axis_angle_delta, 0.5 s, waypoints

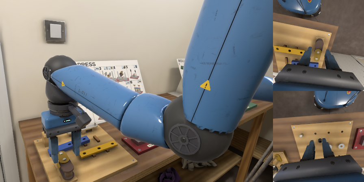R 429 -261 882, 0 1 -100, -11 99 1, 27. L 435 327 887, 0 0 -100, 0 100 0, 45. Base. Camera 2 450 1204, 74 -60 -30, -61 -79 7

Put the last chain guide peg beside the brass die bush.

right position: -1.3 -7.0 -2.1; rotation: -0.07 0.04 -1.00 6.5
left position: 0.0 0.0 0.0
base: 0.0 0.0 0.0
